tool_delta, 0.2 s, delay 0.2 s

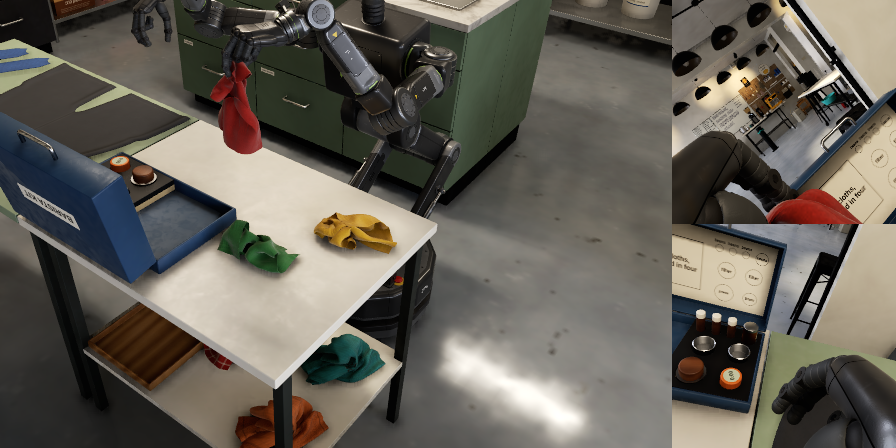R -467 745 1767, 20 93 -31, -76 -5 -65, 45, tips 15 17 124, 24 77 126, 6 77 125, -10 40 66, -21 39 60. L -208 633 1350, -51 81 -28, 71 58 40, 0, tips 14 -35 125, 24 -49 125, 7 -51 126, -10 -43 56, -22 -42 51. Base. Camera 1044, 2 61 79, 100 -3 0

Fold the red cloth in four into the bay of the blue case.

R559491546507531493501t500500500i500500500m500500500l500500500 L500523480500500500500t506458477i492521489m496522486r500500500l500500500 B500500500
